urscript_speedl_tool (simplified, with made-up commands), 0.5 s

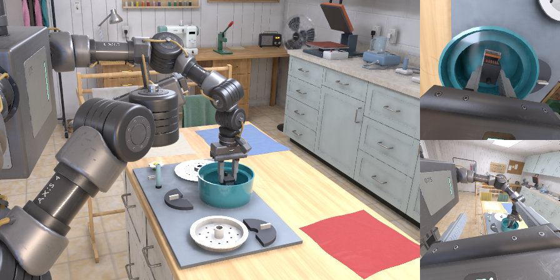R -115 214 808, -18 7 98, 91 -36 20, 110. L 71 627 1293, -1 100 0, -93 -1 -36, 35. Base. Camera 713, 1 36 93, 100 -2 0

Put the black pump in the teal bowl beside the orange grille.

right: speedl(in_tool([0.000, 0.000, 0.000, 0.00, 0.00, 0.00]), a=5)
right: rq_move(0)
left: speedl(in_tool([-0.001, 0.000, 0.032, 0.00, 0.00, 0.00]), a=5)
left: rq_move(186)
set_base([0.000, 0.000, 0.000])
